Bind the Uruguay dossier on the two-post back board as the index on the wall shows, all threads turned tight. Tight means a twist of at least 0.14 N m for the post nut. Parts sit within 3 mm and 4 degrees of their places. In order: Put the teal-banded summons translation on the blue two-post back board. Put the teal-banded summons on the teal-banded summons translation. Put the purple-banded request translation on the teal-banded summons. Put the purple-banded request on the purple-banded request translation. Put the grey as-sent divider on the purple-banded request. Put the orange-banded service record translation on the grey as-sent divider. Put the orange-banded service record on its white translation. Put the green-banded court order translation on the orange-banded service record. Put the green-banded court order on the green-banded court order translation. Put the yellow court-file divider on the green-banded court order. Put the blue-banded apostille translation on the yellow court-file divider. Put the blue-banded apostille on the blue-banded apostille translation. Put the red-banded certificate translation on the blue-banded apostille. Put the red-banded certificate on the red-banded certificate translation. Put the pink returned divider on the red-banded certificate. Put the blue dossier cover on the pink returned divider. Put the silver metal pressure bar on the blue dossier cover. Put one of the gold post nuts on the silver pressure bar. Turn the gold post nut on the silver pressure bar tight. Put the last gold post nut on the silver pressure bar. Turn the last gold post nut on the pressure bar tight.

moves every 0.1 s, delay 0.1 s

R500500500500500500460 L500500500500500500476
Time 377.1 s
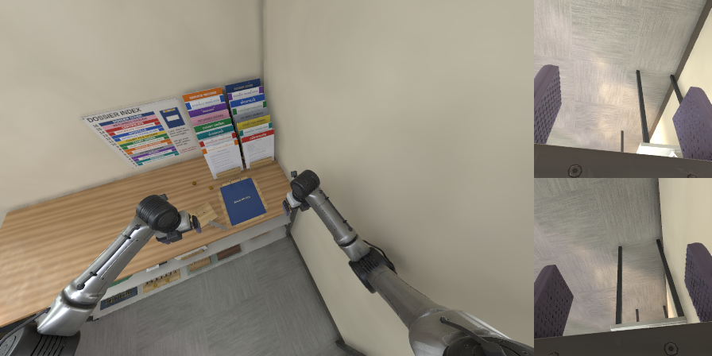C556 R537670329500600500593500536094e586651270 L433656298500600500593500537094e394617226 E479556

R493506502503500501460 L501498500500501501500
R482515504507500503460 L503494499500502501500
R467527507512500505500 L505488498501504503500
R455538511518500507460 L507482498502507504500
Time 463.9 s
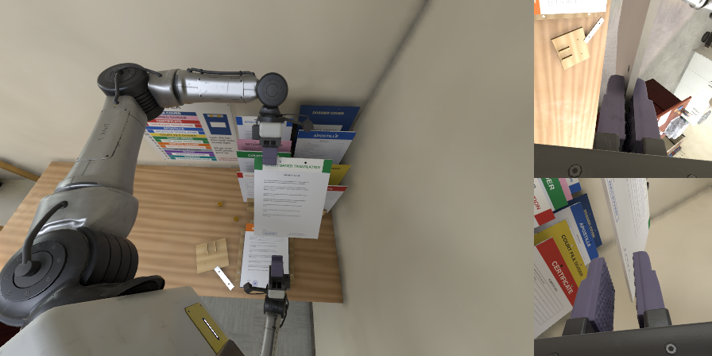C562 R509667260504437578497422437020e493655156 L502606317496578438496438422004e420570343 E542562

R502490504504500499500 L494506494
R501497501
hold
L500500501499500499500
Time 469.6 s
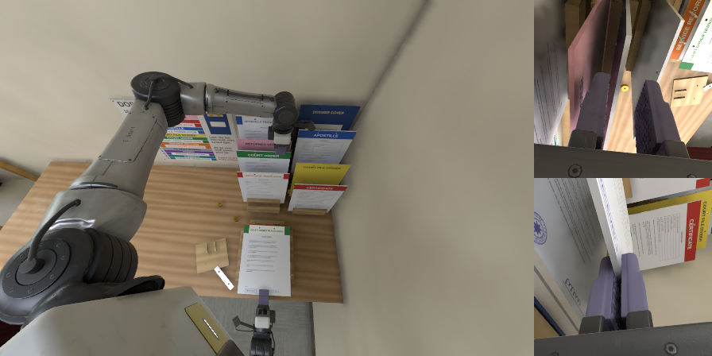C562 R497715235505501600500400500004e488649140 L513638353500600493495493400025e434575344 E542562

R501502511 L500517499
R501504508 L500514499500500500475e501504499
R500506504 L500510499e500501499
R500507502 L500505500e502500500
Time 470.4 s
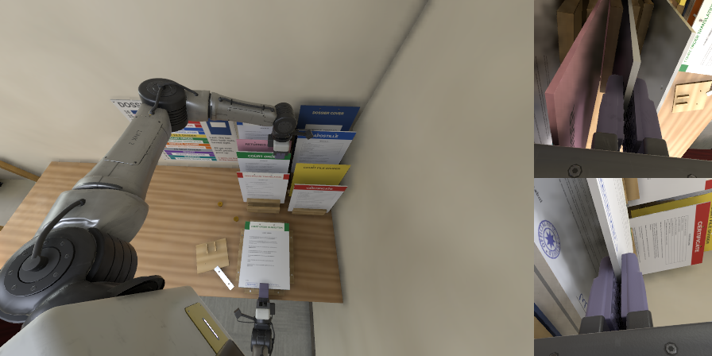C562 R497720240505500600500400500004e490652148 L513647353499600493495493400004e436579344 E542562

R500502500
hold
hold
hold
R500500500500500500500 L500492500
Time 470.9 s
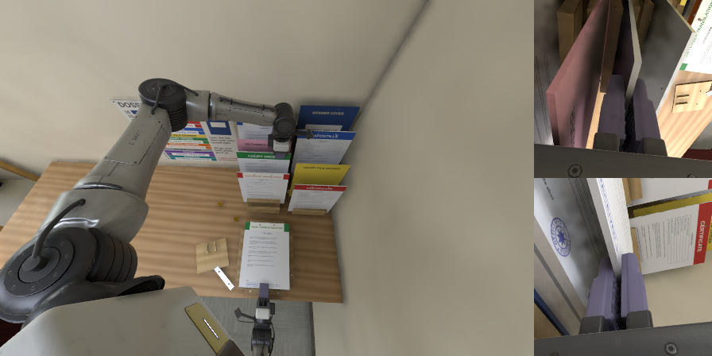C562 R497722240505500600500400500004e491653149 L513648353499600492495492400004e436579344 E542562

R500501500498500500500 L500483499501500500500
R500502501497500500500 L500469499
R501502501496500500516 L500458500501500500500
R501502501497500500500 L500450500502500500500
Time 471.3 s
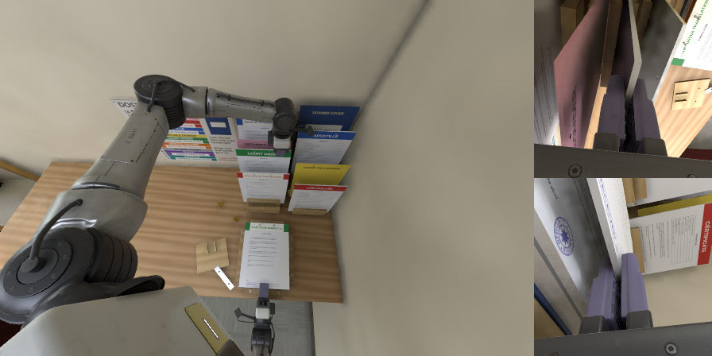C562 R497722240505504600500400504004e490653148 L513640352500600493495493400004e434576344 E542562

R500501500498500500500 L500447499502500500500e495475501
L500447499502500500500e497474500
Re500501499 L500447499502500500500e498476499
R500501498500500500500 L500448498502500500500e500478499
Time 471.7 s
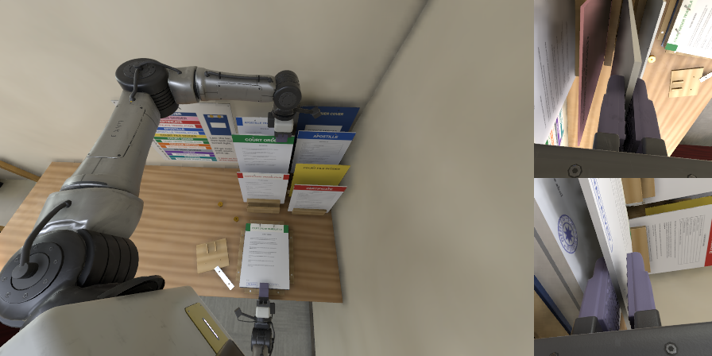C562 R497724240505508600501400508015e490652148 L513619352500600496495496400004e432566344 E542562

R500502494499500500500 L500448496502500500500e500477498
R499503489498500500500 L500447494503500500500e499475497
R500502485 L500449492504500500500
R500496484501500500500 L501454489
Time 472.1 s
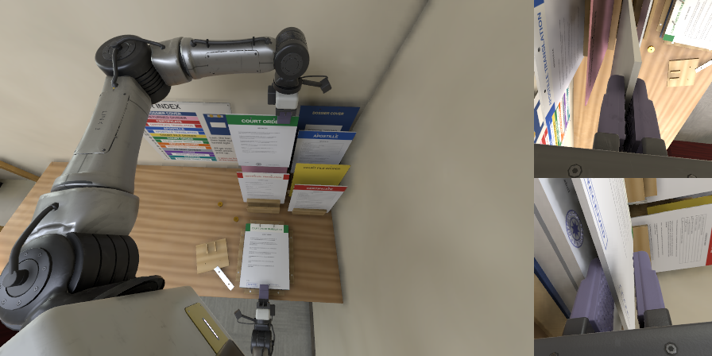C562 R497724238505509599500400509020e490652146 L513596350500600500495500400004e431556343 E542562

R502490490504500500500 L503464486
R504478501508500500500 L506482483495500500500
R507466513513500499500 L508500480490501501500
R509458521517500499500 L510516477485500501500
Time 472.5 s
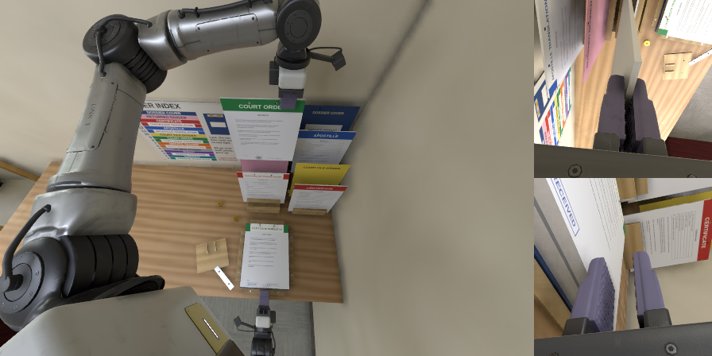C562 R498719234505504600500400504020e490650141 L514580344500600499495499400004e433549342 E542562

R510454524519500499500 L512523474483500501500
R510453525519500499500 L512526473482500501500e511515502
R510453525519500499500 L512526474482500501500
R510452525519500499500 L512526475482500501500
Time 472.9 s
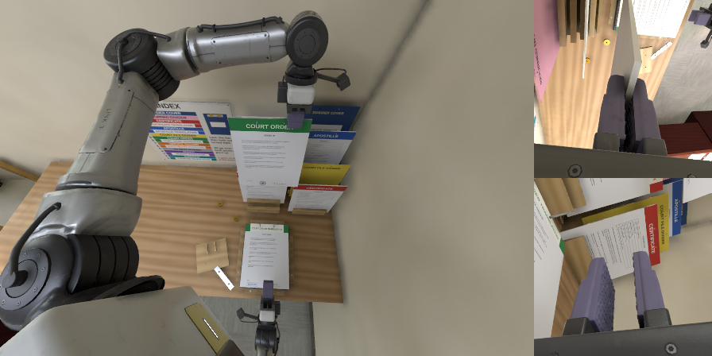C562 R501702242505481598499402481020e490651142 L518587335499598479495479402004e438555343 E542562

R510452525519500499500 L513526474482501501500
R510453524519500499500 L513526474482501501500
R510454524519500500500 L512525475482500501500
R510455523518500500500 L511524476483500501500
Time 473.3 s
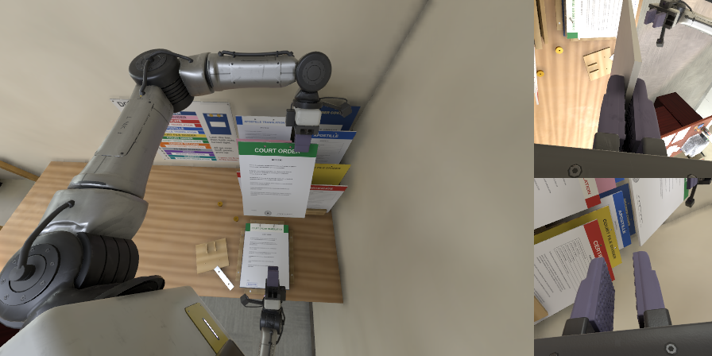C562 R506678254504451587497413451020e492653149 L524600322498587450495450414004e443564344 E542562

R509458521517500499500 L510522478484500501500
R507469515513500499500 L508516483488500501500
R505481509508500500500 L505510490493500501500e507509498
R502490504504500500500e502499507 L503504495496500501500e504502499
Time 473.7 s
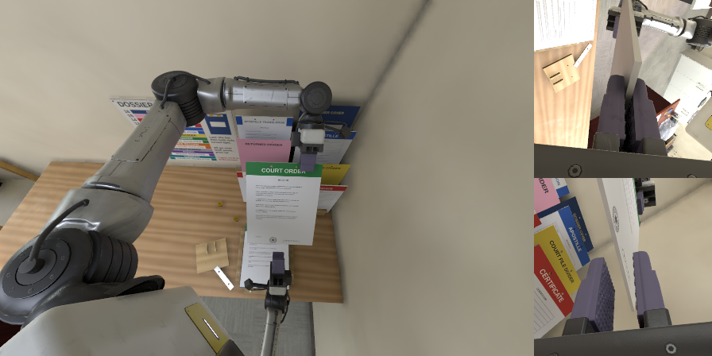C562 R510662262504433574497426433020e493656158 L528609313497574433496433426004e448574343 E542562

L501501499
R500501500
hold
R500500501
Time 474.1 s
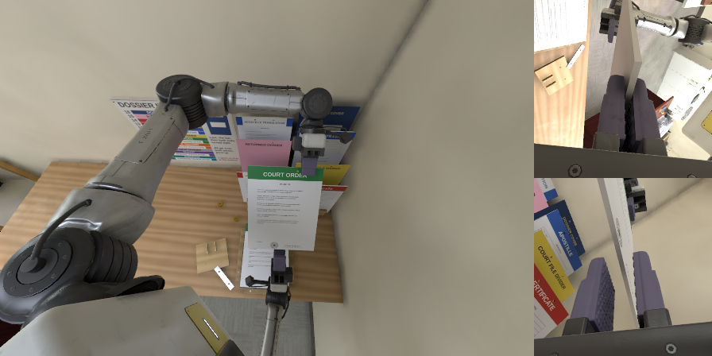C562 R511659264503429571497429429020e494656159 L529611311497571429497429429004e449576343 E542562

R500497503
R500494506
R500490511
R501487513
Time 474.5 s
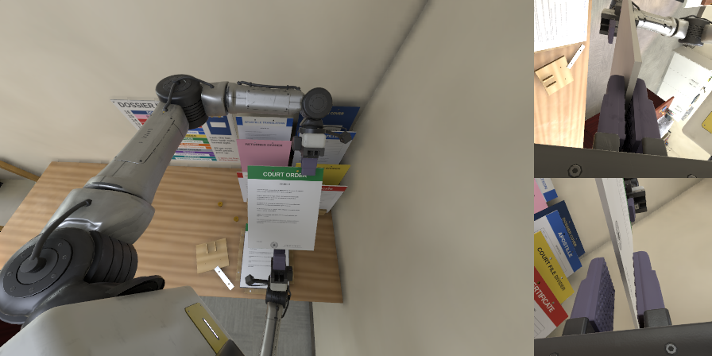C562 R510659265503429571497429430020e494656160 L529611312497571429497429429004e449576343 E542562

R501488512
R500492508
hold
R500499501
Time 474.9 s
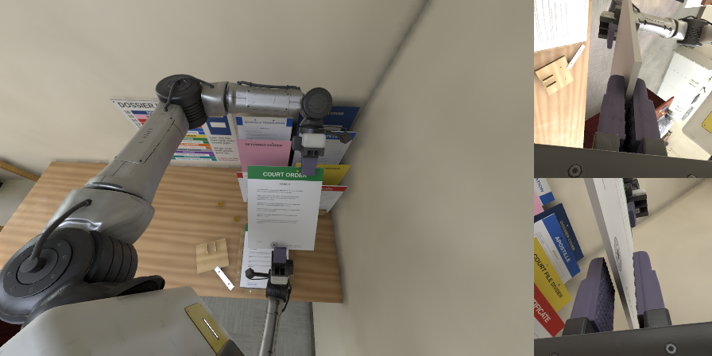C562 R511653270503429571497429429020e493657163 L529611312497571430497429429004e449576343 E542562

R500500500500500500480
hold
hold
hold
hold
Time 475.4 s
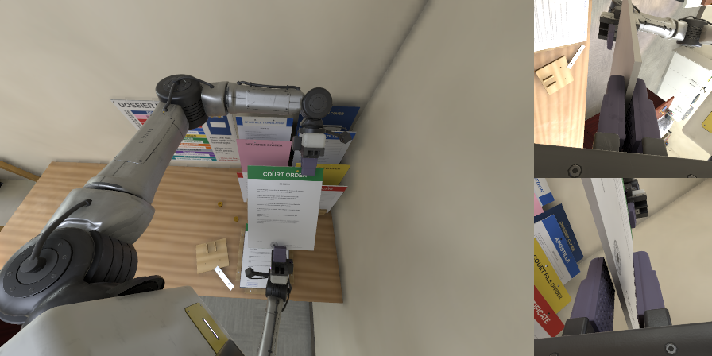C562 R511653270503429571497429429020e493657163 L529611312497571430497429429004e449576343 E542562

hold
hold
hold
L500500500500500500518
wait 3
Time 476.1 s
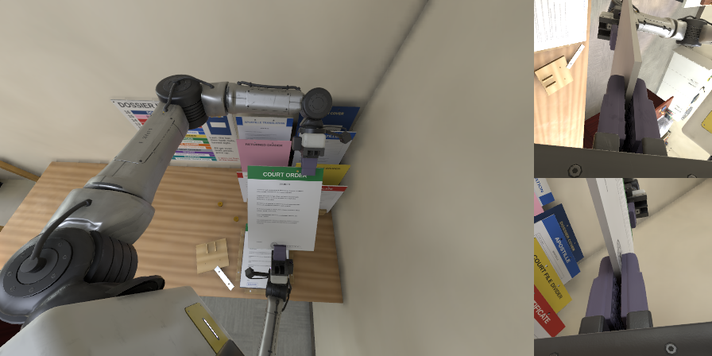C562 R511653270503429571497429429004e493657163 L529611312497571429497429430004e449576343 E542562

hold
hold
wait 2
R500500500
R500501499 L500497503
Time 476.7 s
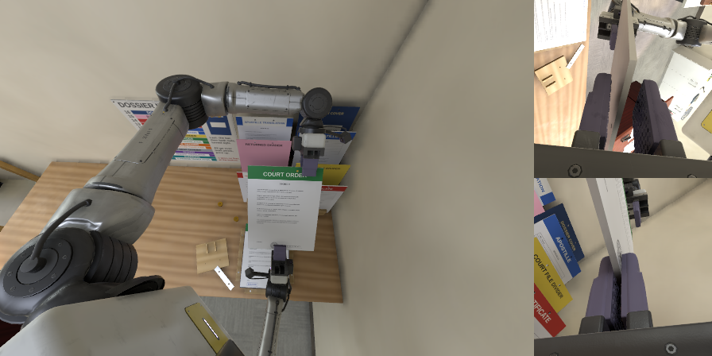C562 R511653270503430571497429430004e493656163 L529611312497571429497429430022e449576343 E542562

R500504496500500500500 L500495507501500500500
R498513490497500500500 L502495513503500500500
R495523485493500500500 L504499518505500500503
R492534479489500501500 L506508521510500500500
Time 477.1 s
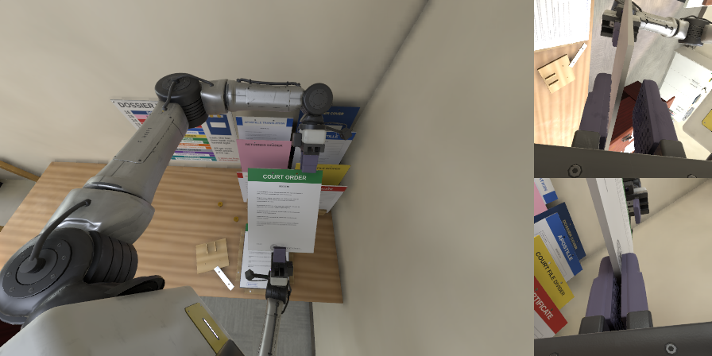C562 R510656268503431572497427431004e493656161 L529610315497572431497431428022e449575343 E542562

R490542476485500501500 L507518524514500499500
R489546473483500501500 L508524524516500499500
R489547473483500500500 L509526525517500499500e510495499
R489548473483500500500 L510527526518500499500
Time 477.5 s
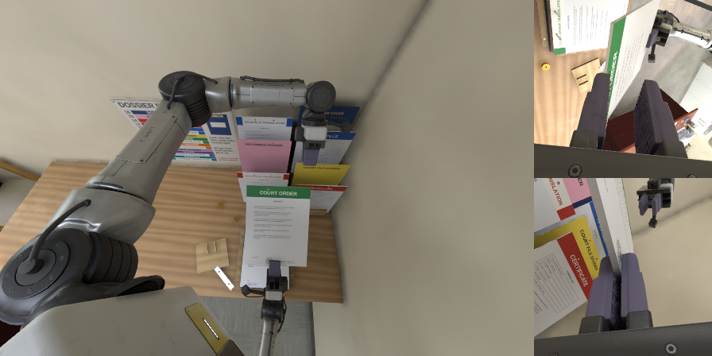C562 R506673258504449586498414449004e491654151 L532616325497583445496445417025e452574343 E542562

R488548473482500501500 L509526526518500499500
R488548471482500501500 L509526525518500499500
R488548472483500501500 L509527525518500499500
R489546473483500501500 L509527523517500499500
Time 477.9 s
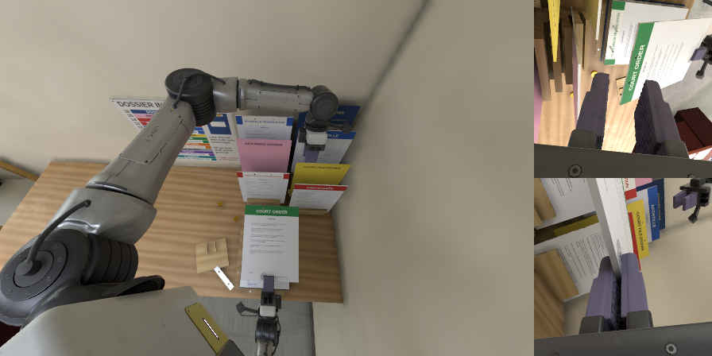C562 R501694246505474596499403474004e489650142 L536627336499595468495468405025e456572342 E542562

R490542475484500501500 L508527521514500499500
R492532481488500500500 L505528514510500500500
R495521488493500500500 L503527507507500500500
R498509495 L502520503e505506498
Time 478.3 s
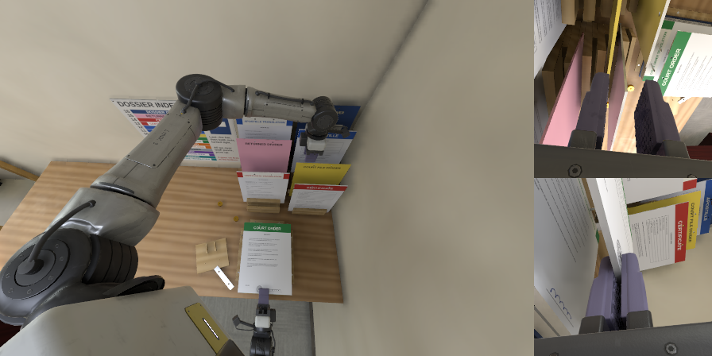C562 R497712235505498600500400498004e488648139 L540638344499599488495488401025e461575341 E542562

L501513500
R500500501 L500506500
hold
R500499500
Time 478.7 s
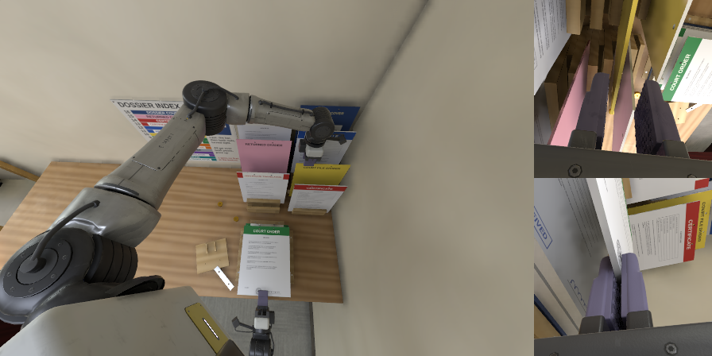C562 R496715234505500600500400500004e488649140 L540646345499600491495491401025e462578340 E542562

hold
hold
hold
R500500503 L500503499
R501500506 L500507499
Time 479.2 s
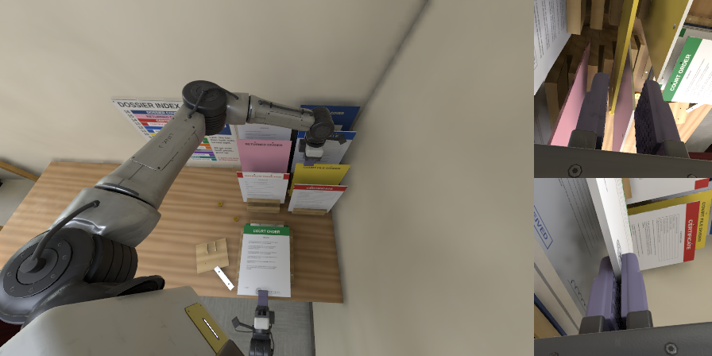C562 R496715234505500600500400500004e488649140 L540645345499600491495491400025e462578340 E542562

R501501510 L500512499
R501502512 L500515499
R501503511 L500516499
R501504508500500500500 L500514499500500500475
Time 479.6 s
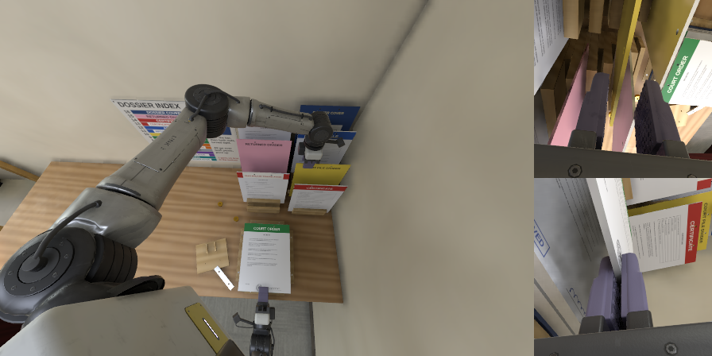C562 R497715237505500600500400500004e488650143 L540649345499600491495491400025e462581340 E542562

R501506504 L500510499
R500508501 L500506499
R500509500
R500509501
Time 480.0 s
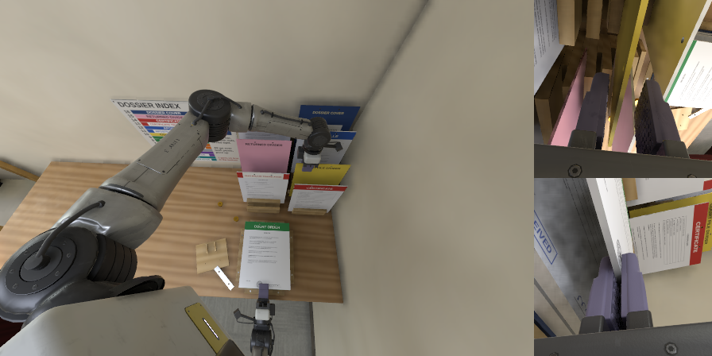C562 R497718240505501600500400501004e489652146 L540655344499600491495491401025e463583339 E542562

R500507501
R500504500
hold
R500500500
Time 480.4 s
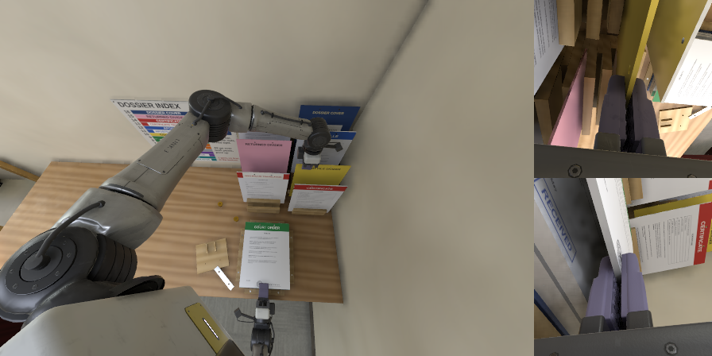C562 R497721240505501600500400501004e490653149 L540655344499600491495491400003e463583339 E542562

hold
hold
R500499500500500500500 L500492500
R500499501499500500500 L500481500501500500500
R500500501497500500500 L500466499502500499500e494479505
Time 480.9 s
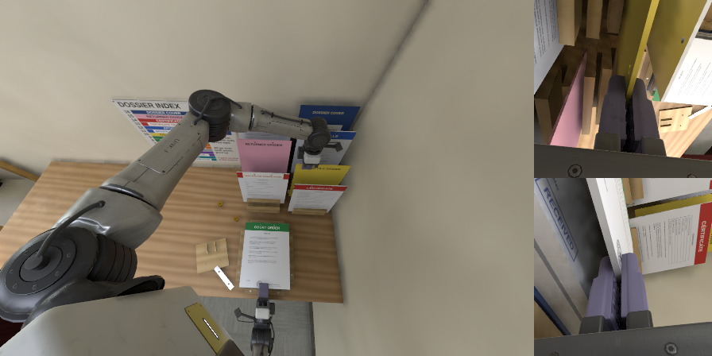C562 R497722240505501600500400501004e490653149 L540654344499600491495491400003e463583339 E542562

R500499501496500500516e498497495 L500455498502500499500e493473505
R500499500496500500500 L500447498502500500500e493471504
R500500500498500500500 L501445498e494470503
L500445498502500500500
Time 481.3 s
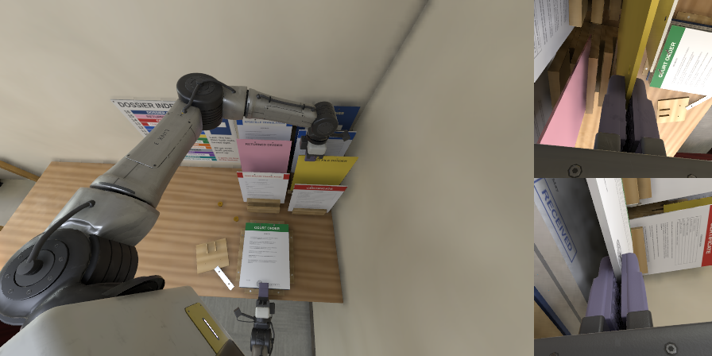C562 R497722240505508600500400508004e489652146 L540636343500600495495495400003e460572341 E542562

R500500500500500500500 L500443498502500499500
R500500498 L500444497502500499500
R500501495499500500500 L500444497502500500500
R500502489 L501445496502500500500e500469496
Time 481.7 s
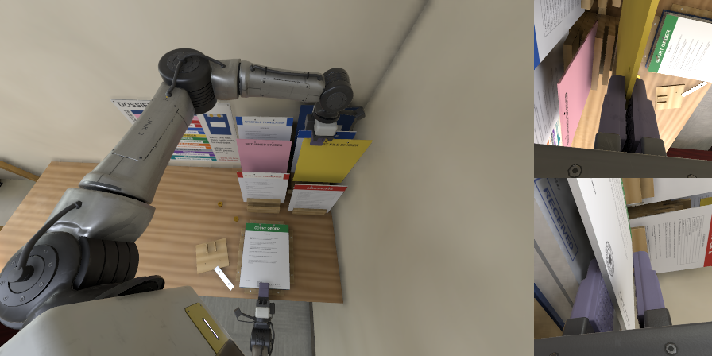C562 R497722240505508600500400508020e489652146 L540611342500600498495498400003e458560341 E542562

R500502485499500500500 L500447494
R500498484500500500500 L494458492499500500500
R501492488503500500500 L487473489496500500500
R504480499508500500500 L478494484490500500500
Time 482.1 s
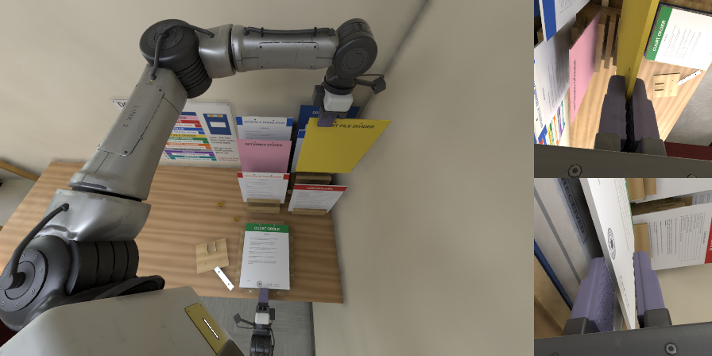C562 R497722235505510599500400510020e489650142 L539589340500600499495499400003e457549340 E542562

R507468511513500499500 L471510481484500500500
R508459520517500499500 L466520479481500501500e467519508
R509454524518500499500 L465523478481500501500e465521507
R511452526519500499500 L464524478481500501500e465523505
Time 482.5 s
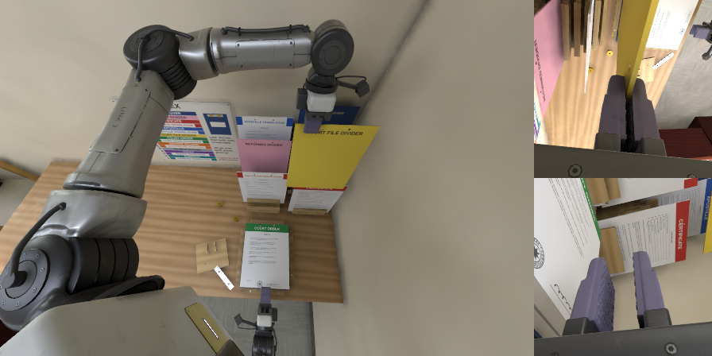C562 R499709238505492600499400492020e489650141 L527591332499598479495479402003e446553343 E542562

R511453526520500499500 L464524478480500501500e465524503
R511453525520500499500 L464524478480500501500e466525501
R510453525519500500500e504507514 L464523478481500501500e465521499
R510453525519500500500 L465523479481500501500
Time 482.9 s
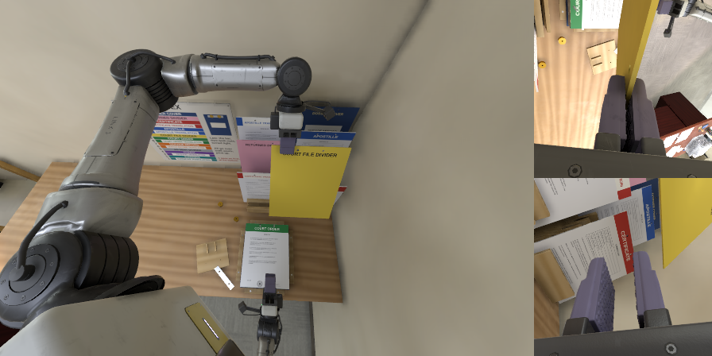C562 R504690249504464593498407464020e491652146 L512602322498588452495452412003e431564344 E542562

R510453523519500499500 L468520480482500501500
R511455523519500499500 L476514485487500500500
R510460521517500499500 L485510491491500500500
R507469516513500499500 L493505496
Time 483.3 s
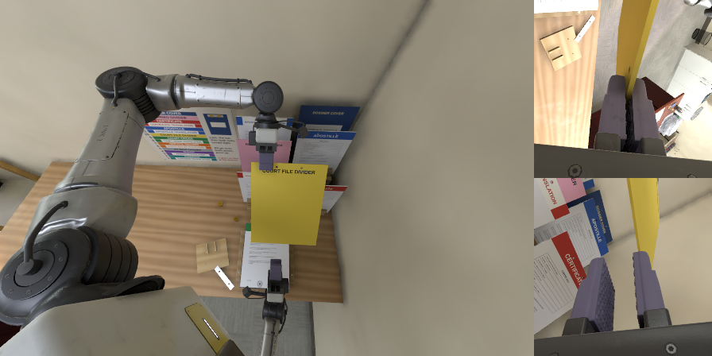C562 R508669259504440580497420440020e493655154 L499610314497574432496432427003e419572343 E542562

R504480510508500500500
R502491505504500500500 L499500500
hold
R500500500
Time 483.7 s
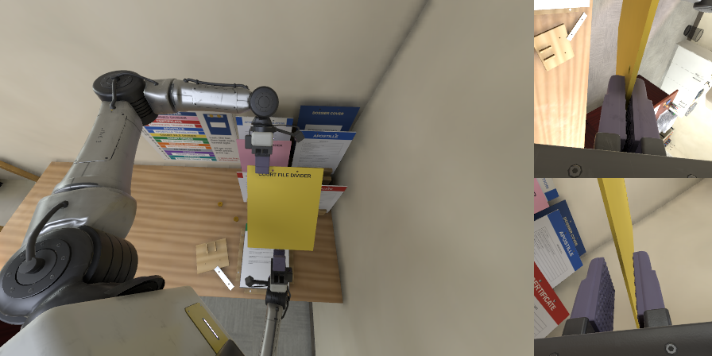C562 R510660264503429571497429429020e494656159 L497611313496571430496430429003e417573342 E542562

L501500500499500500500
hold
hold
R500497502
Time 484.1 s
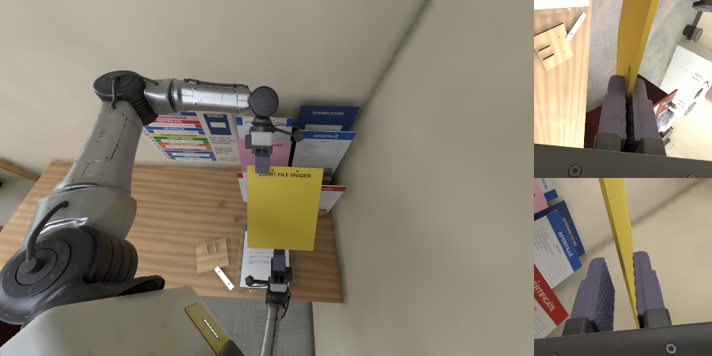C562 R510659264503429571497429429020e494656160 L497611313496571429496429429003e417573342 E542562

R501494506
R501490511
R501487513
R500488511
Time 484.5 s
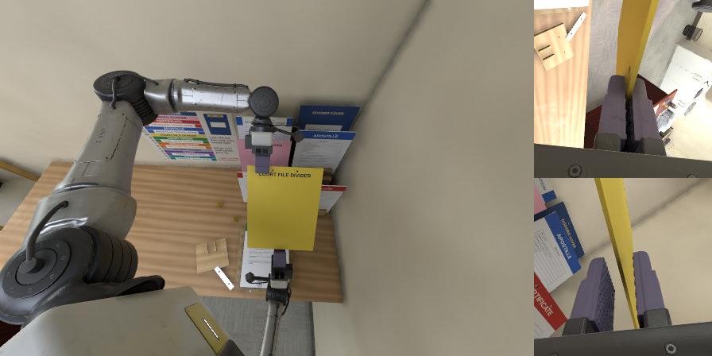C562 R511656267503429571497429429020e494656161 L497611313496571429496429429003e417573342 E542562

R500492508
R500496504
L500499500
hold
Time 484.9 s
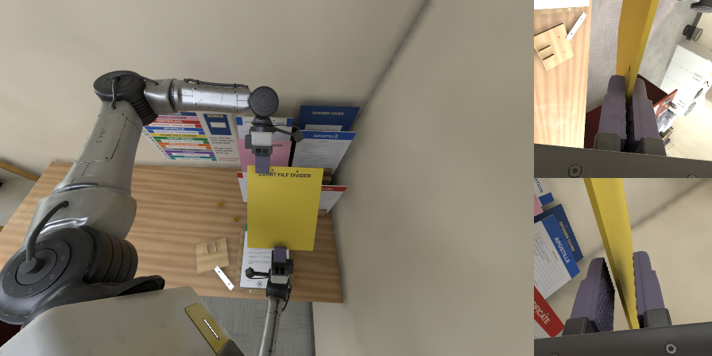C562 R511653270503429571497429429020e494657163 L497611313496571429496429429003e417573342 E542562

R500500500500500500480
hold
hold
hold
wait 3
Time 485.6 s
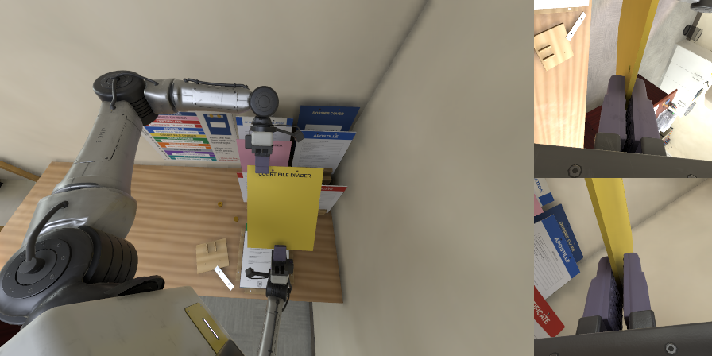C562 R511653270503429571497429429006e494657163 L497611313496571429496429429003e417573342 E542562

hold
L500500500500500500519
hold
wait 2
R500500500
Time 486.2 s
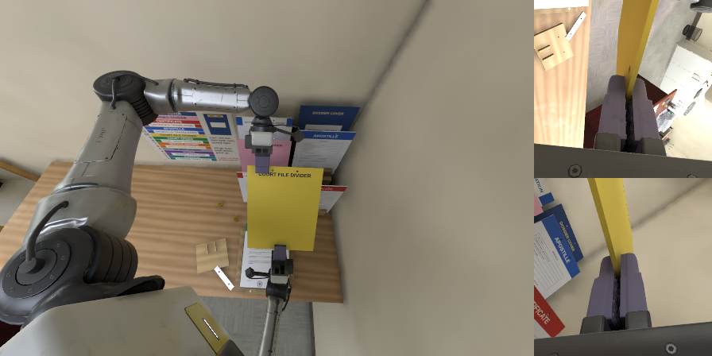C562 R511653270503429571497429429002e494657163 L497611313496571429496429429007e417573342 E542562

hold
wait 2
R500500500 L500500501
R500501498 L500497504
R499505496500500500500 L501493508501500500500
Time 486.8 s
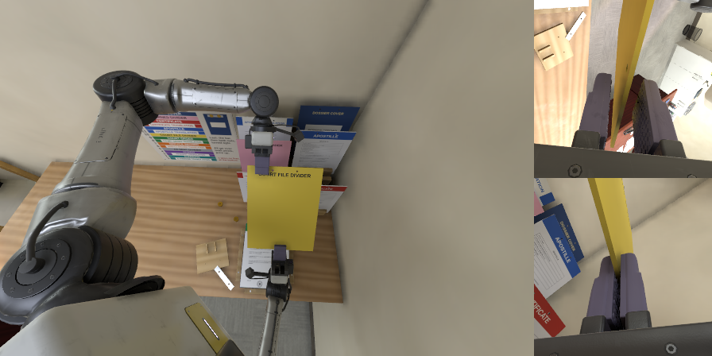C562 R511653270503429571497429430002e494657163 L497611313496571429496429430022e417573342 E542562

R498513491497500500500 L503491517503500500500
R496523485493500500500 L505491526506500500524
R493534479488500501500 L509494535511500499500e510488503
R490542475485500501500 L512498541515500499500
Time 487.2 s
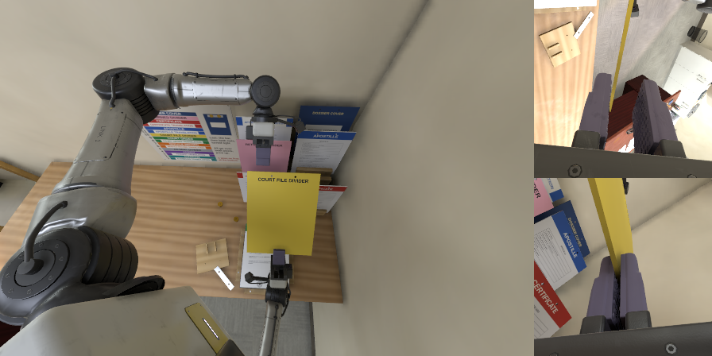C562 R510659266503433575497425434002e493656159 L498608320496574433496432426022e418571343 E542562

R489546473483500501500 L514500545518500499500
R489548473482500500500 L514501547519500499500
R489548473482500500500 L515501547519500499500
R489548473483500501500 L514501547519500499500
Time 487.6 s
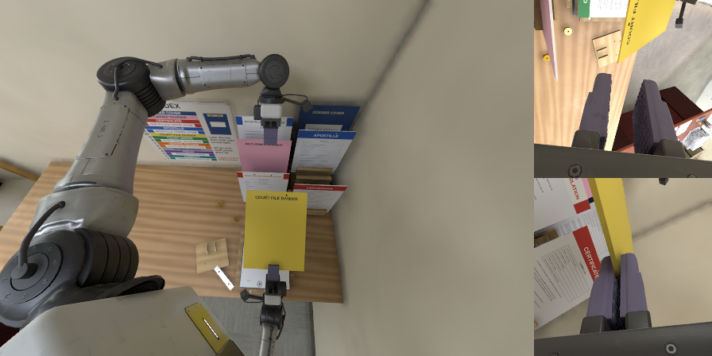C562 R505678255504455589498411455002e491653148 L503607339498588452496452412022e425566344 E542562

R489548472482500501500 L514501547519500499500e517489501
R489547472482500501500 L515501547518500499500
R489546473483500501500 L514502545518500499500
R491543475485500501500 L512506541517500499500
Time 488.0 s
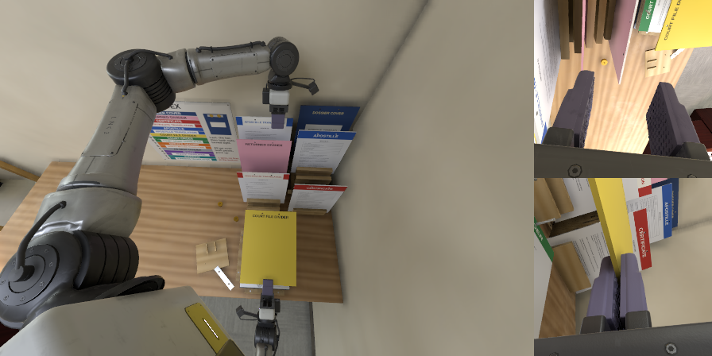C562 R500700243505481598499402481002e489650141 L510607360499597477495477403046e433563344 E542562

R493532481488500500500 L509512531513500500500
R495520488492500500500 L506517519508500500500
R498509494 L503517508
R499503498 L501513502
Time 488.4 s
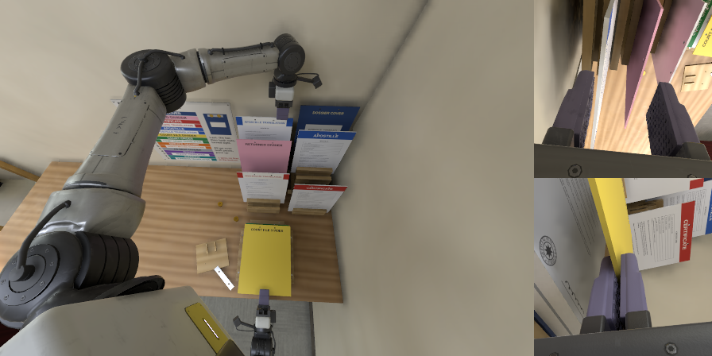C562 R497713235505498600500400498002e488649140 L513611372499600494495494400046e438564344 E542562

L501507500
hold
L500501500
hold
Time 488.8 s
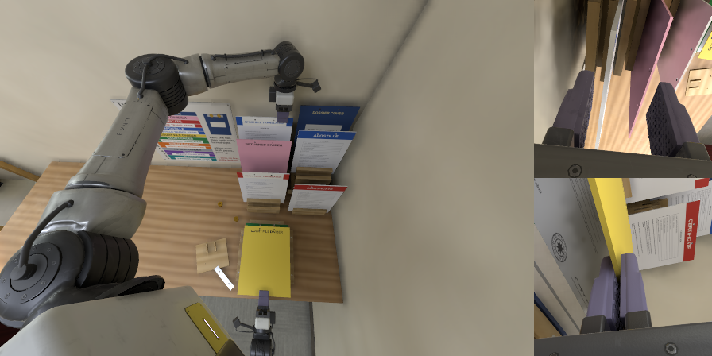C562 R497715234505500600500400500002e488649140 L514615374500600496495496400046e439565344 E542562

hold
hold
R500500503 L500503500
R500500506 L500506500
R500501510 L500511500
